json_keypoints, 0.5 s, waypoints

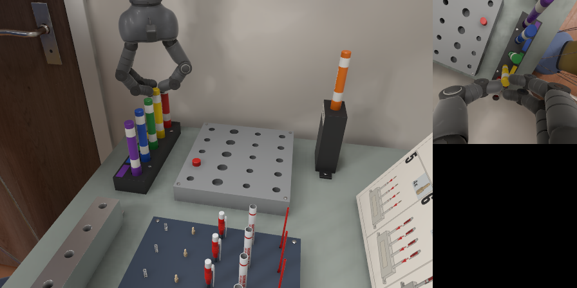R 560 98 103, 1 -1 -100, -100 -9 0, 4, tips 0 -16 158, 15 15 160, -15 7 158. Camera 633 -598 418, 6 83 -55, 100 -8 -1
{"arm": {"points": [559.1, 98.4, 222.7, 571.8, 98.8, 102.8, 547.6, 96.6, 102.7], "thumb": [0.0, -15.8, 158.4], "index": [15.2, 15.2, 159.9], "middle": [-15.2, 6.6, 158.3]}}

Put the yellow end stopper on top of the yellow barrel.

{"arm": {"points": [559.1, 97.7, 226.2, 575.2, 98.4, 106.2, 543.9, 95.6, 106.1], "thumb": [0.0, -20.0, 158.3], "index": [15.2, 19.3, 159.7], "middle": [-15.2, 10.7, 158.3]}}
